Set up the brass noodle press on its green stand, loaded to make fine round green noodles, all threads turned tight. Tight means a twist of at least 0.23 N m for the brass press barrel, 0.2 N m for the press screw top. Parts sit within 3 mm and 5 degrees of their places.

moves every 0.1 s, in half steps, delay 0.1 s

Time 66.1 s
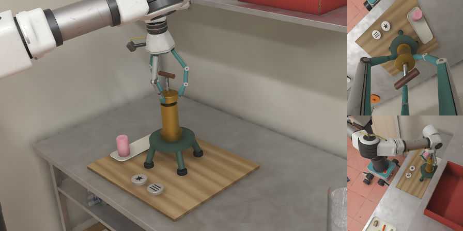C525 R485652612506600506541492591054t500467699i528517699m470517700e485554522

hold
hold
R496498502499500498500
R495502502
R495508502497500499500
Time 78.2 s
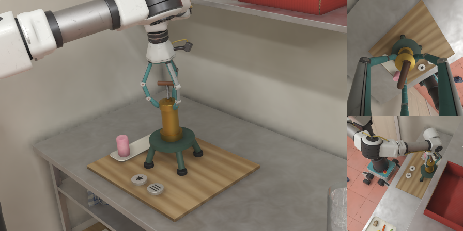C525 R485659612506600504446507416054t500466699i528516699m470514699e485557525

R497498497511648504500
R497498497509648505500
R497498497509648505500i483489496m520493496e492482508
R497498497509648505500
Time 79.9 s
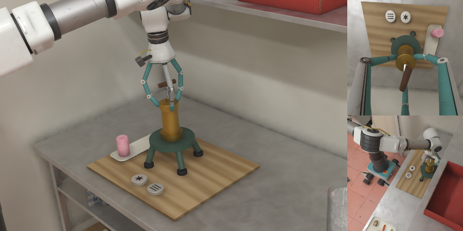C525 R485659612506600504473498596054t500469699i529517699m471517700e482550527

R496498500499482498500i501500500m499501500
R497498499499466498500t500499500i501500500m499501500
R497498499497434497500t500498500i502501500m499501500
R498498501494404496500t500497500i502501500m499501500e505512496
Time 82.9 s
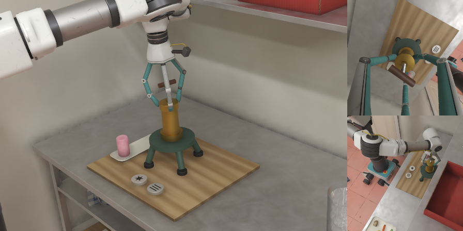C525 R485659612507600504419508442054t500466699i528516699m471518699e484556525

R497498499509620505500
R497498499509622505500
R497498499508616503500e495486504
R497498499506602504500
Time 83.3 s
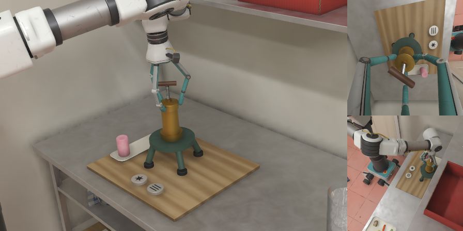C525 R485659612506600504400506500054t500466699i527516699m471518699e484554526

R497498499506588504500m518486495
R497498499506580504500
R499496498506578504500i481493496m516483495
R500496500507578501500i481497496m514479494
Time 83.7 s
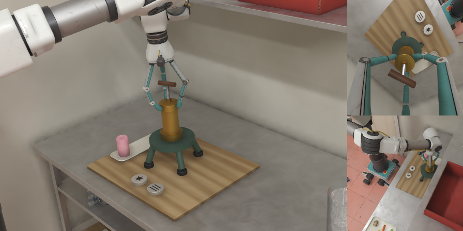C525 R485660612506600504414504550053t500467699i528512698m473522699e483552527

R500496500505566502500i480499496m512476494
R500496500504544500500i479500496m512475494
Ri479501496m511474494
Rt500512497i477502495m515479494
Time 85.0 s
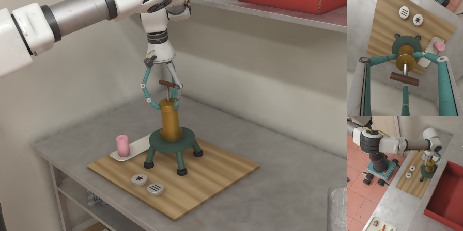C525 R485659612507600505440500580059t500466698i533513699m468521700e483551526

R495422498509488491500t500488501i509509500m491504500
R492398492519478485500t500484501i512511500m487506500e503426442
R483380481526468475500t500482501i514511501m485507500e502408416
R473378464531462471500t500485500i512509500m487506500e501404394
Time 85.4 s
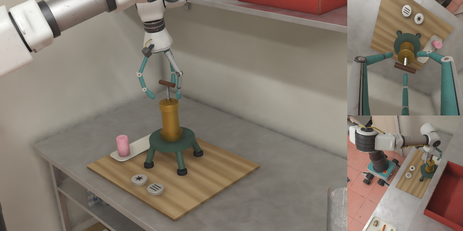C525 R486647612511599511434499575086t500451699i543523699m457526700e483544522

R453396438533460466500m493504500
R436422415532460464500e502432366
R423448401528462465500i501501500e507464368
R423466401525468467500e515502377
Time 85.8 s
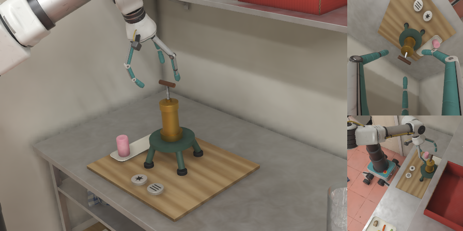C525 R480631603524591532420500559109t500439699i553530699m447531700e483529504

R435478417517476475500e514514404
R451484439511486484500
R469490464
hold
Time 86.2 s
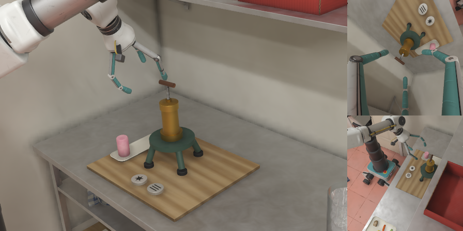C525 R471627591531584545413506549109t500439699i553531699m447531700e485529488

R491498495499500498500
hold
hold
hold
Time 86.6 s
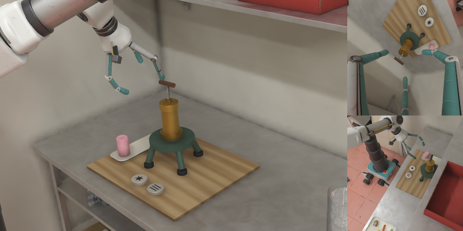C525 R470627590532583545413507549109t500439699i553531699m447531700e485529486

hold
hold
hold
hold
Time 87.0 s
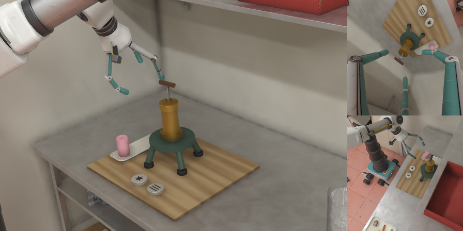C525 R470627590532583545413507549109t500439699i553531699m447531700e485528486

hold
hold
hold
hold
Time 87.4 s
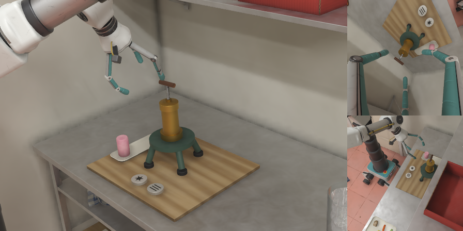C525 R470627590532583545413507549109t500439699i553531699m447531700e485528486

done
